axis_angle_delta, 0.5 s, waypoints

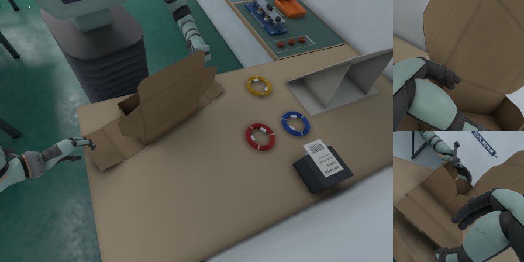R 496 -267 51, -1 43 -90, -4 90 43, 38, tips 13 14 104, 18 64 105, 3 64 105. L 464 112 76, 7 -99 -14, -99 -5 -15, 74, tips 18 4 105, 18 -83 106, 4 -83 106. Base. Camera 855 -199 628, -34 38 -86, 61 79 10

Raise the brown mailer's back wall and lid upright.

right position: 0.2 0.1 -0.2; rotation: -0.80 0.23 -0.56 0.9; gripper: 3.7; thumb: 0.0 0.0 0.0; index: 0.0 0.1 0.0; middle: 0.0 0.0 0.0
left position: -0.1 -0.1 -0.9; rotation: -0.31 -0.88 0.36 0.5; gripper: 7.9; thumb: -1.4 0.6 -0.3; index: 0.0 0.0 0.0; middle: -0.5 0.2 -0.1
base: 0.0 0.0 0.0
